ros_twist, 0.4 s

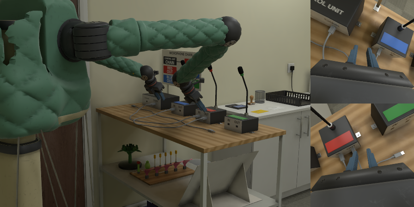R 891 -196 94, 53 -32 -78, -53 -85 -1, 27. L 1008 172 94, 62 -4 -78, -6 -100 0, 27. Base. Camera -907 -1302 529, 77 61 -19, 62 -78 0

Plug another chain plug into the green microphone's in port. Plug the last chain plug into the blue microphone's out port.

right_twist: {linear: {x: -0.083, y: -0.094, z: 0.014}, angular: {x: 0.00, y: 0.01, z: -1.16}}
right_gripper: {position: 0.042}
left_twist: {linear: {x: 0.033, y: 0.248, z: 0.015}, angular: {x: 0.00, y: 0.01, z: 1.10}}
left_gripper: {position: 0.042}
cmd_vel: {linear: {x: 0.000, y: 0.000}, angular: {z: 0.000}}
